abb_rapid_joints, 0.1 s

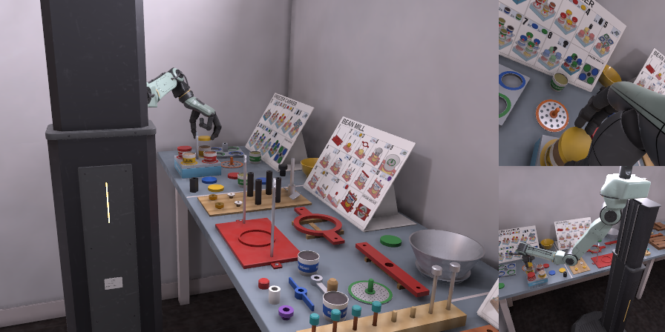R joints 31 27 72 -36 -91 77, 531 -414 141, 0 0 -100, -36 -93 0, 52, tips 19 19 149, 31 91 150, 8 91 150, -13 50 71. Torso joints 786. Base. Camera -1373 18 600, 91 -30 -29, -31 -95 2
MoveAbsJ [31.5,26.8,72.2,-36.3,-91.2,76.6], vmax, fine, tool0;
g_MoveTo 52.1;
Set_thumb [19.4,19.3,149.0];
Set_index [30.7,90.5,150.1];
Set_middle [8.0,90.6,149.6];
Set_ring [-13.4,50.4,71.3];
Set_torso [785.8];
Set_base [0.0,0.0,0.0];

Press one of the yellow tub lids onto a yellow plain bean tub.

MoveAbsJ [31.6,27.0,71.9,-36.3,-91.6,76.8], vmax, fine, tool0;
g_MoveTo 37.5;
Set_thumb [19.4,25.0,148.6];
Set_index [30.0,87.8,149.6];
Set_middle [8.0,88.7,149.7];
Set_ring [-13.4,50.0,71.7];
